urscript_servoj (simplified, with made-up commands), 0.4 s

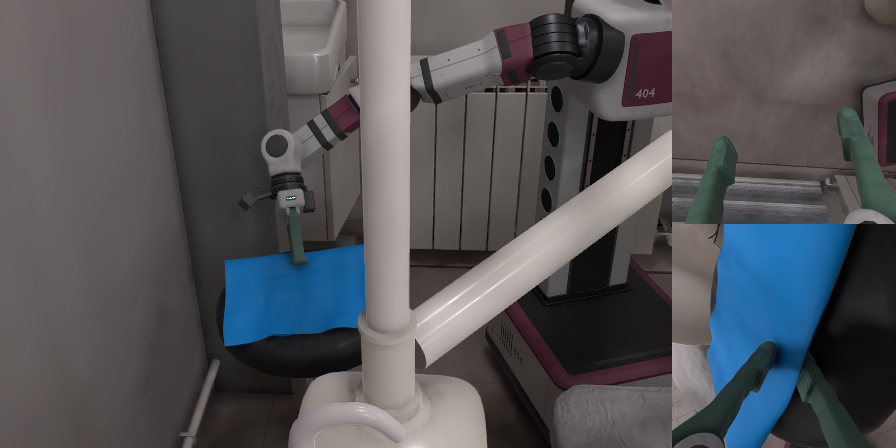R joints -41 65 29 -13 66 -22, 100 -699 588, 67 -3 -74, -74 4 -67, 18. L joints 30 66 74 62 -112 -7, 411 569 704, 0 0 -100, 0 -100 0, 100. Torso joints 474. Camera 1366 -892 1446, -83 18 -52, 23 97 -4
right: servoj([-0.7138, 1.1339, 0.4982, -0.2244, 1.1521, -0.3851])
right: rq_move(209)
left: servoj([0.5318, 1.1574, 1.2862, 1.0777, -1.9568, -0.1144])
left: rq_move(0)
set_torso([0.474])

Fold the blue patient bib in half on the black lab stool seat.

right: servoj([-0.7369, 1.1423, 0.5267, -0.2046, 1.1390, -0.3848])
right: rq_move(176)
